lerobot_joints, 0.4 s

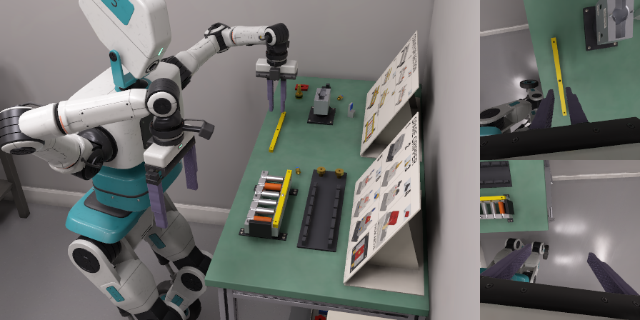R joints -11 135 33 94 -44 99 -154, 381 -336 1145, 0 0 -100, 0 -100 0, 128. L joints 138 93 -119 119 -82 108 -51, 319 434 955, 0 -1 -100, 98 18 0, 26. Torso joints 299. Base. Camera 948 -1203 1956, -35 74 -57, 92 40 -5
{"right_j1.pos": -11.2, "right_j2.pos": 134.9, "right_j3.pos": 32.7, "right_j4.pos": 94.2, "right_j5.pos": -44.2, "right_j6.pos": 99.1, "right_j7.pos": -154.0, "right_grip.pos": 100, "left_j1.pos": 138.4, "left_j2.pos": 92.9, "left_j3.pos": -119.0, "left_j4.pos": 118.9, "left_j5.pos": -81.7, "left_j6.pos": 107.8, "left_j7.pos": -51.4, "left_grip.pos": 21, "t1.pos": 298.8, "forward.pos": 0.0, "left.pos": 0.0, "turn_left.pos": 0.0}

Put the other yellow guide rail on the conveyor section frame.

{"right_j1.pos": -11.2, "right_j2.pos": 134.9, "right_j3.pos": 32.7, "right_j4.pos": 94.3, "right_j5.pos": -44.3, "right_j6.pos": 99.1, "right_j7.pos": -154.0, "right_grip.pos": 100, "left_j1.pos": 133.7, "left_j2.pos": 96.2, "left_j3.pos": -121.1, "left_j4.pos": 120.4, "left_j5.pos": -87.2, "left_j6.pos": 103.3, "left_j7.pos": -53.7, "left_grip.pos": 21, "t1.pos": 298.8, "forward.pos": 0.0, "left.pos": 0.0, "turn_left.pos": 0.0}
